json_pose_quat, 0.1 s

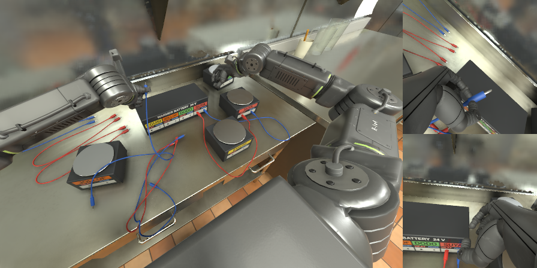R 560 -356 211, 21 50 -84, 94 -34 3, 10, tips 15 24 90, 15 56 91, 6 37 63, -8 34 55, -18 33 50. L 586 -94 249, 37 -80 -46, -60 -59 54, 1, tips 15 -28 91, 15 -47 92, 6 -37 54, -8 -36 48, -18 -35 44. Base. Head -30 51. Camera 120 -40 553, 54 -32 -78, -51 -86 0
{"right": {"position": [0.560, -0.356, 0.211], "rotation": [0.152, -0.783, -0.554, -0.239], "gripper": 0.010, "thumb": [0.015, 0.024, 0.090], "index": [0.015, 0.056, 0.091], "middle": [0.006, 0.037, 0.063], "ring": [-0.008, 0.034, 0.055], "little": [-0.018, 0.033, 0.050]}, "left": {"position": [0.586, -0.094, 0.249], "rotation": [0.405, 0.831, -0.204, 0.323], "gripper": 0.001, "thumb": [0.015, -0.028, 0.091], "index": [0.015, -0.047, 0.092], "middle": [0.006, -0.037, 0.054], "ring": [-0.008, -0.036, 0.048], "little": [-0.018, -0.035, 0.044]}, "base": [0.000, 0.000, 0.000], "head": [-0.530, 0.894]}

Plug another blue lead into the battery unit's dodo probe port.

{"right": {"position": [0.560, -0.357, 0.211], "little": [-0.018, 0.033, 0.051]}, "left": {"position": [0.590, -0.078, 0.201], "rotation": [0.357, 0.874, -0.175, 0.278], "gripper": 0.000, "thumb": [0.015, -0.034, 0.089], "index": [0.016, -0.042, 0.090], "middle": [0.005, -0.037, 0.054], "little": [-0.018, -0.035, 0.043]}}
